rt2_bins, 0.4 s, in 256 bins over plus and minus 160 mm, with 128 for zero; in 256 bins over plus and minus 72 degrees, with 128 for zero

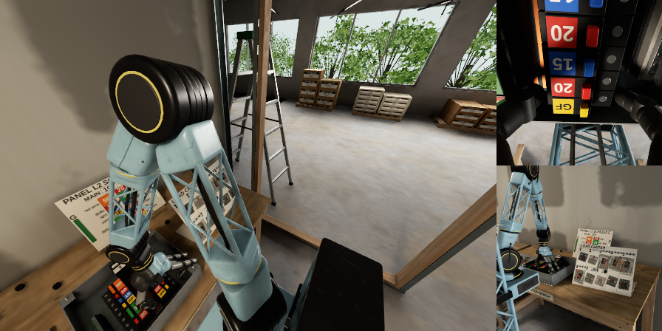R 389 80 93, -17 -2 -99, 1 -100 2, 82, tips 0 -52 175, 30 124 157, 0 53 178, -30 126 156. Base. Camera -13 129 836, 44 -70 -56, -84 -54 0

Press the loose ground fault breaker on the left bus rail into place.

0 129 128 130 128 128 128 123 128 128 128 128 128 128 128 128 128 128 128 128 128 128 128
